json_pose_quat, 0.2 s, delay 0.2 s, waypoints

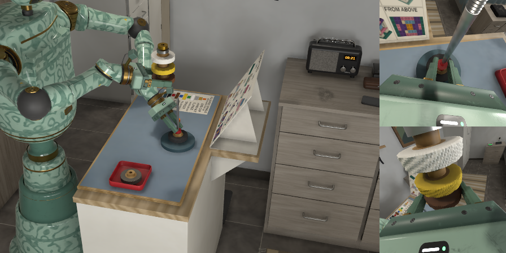R 554 -41 399, 81 54 -25, 56 -83 2, 77. L 543 137 83, 72 -26 -65, -34 -94 0, 24. Base. Camera 1062 -1537 1245, -22 80 -55, 96 28 1
{"right": {"position": [0.554, -0.041, 0.399], "rotation": [0.172, -0.754, -0.237, -0.588], "gripper": 0.077}, "left": {"position": [0.543, 0.137, 0.083], "rotation": [0.070, 0.894, -0.157, 0.414], "gripper": 0.024}, "base": [0.000, 0.000, 0.000]}

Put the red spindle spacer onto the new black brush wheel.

{"right": {"position": [0.554, -0.042, 0.401], "rotation": [0.169, -0.753, -0.239, -0.589], "gripper": 0.067}, "left": {"rotation": [0.067, 0.892, -0.163, 0.416], "gripper": 0.048}}
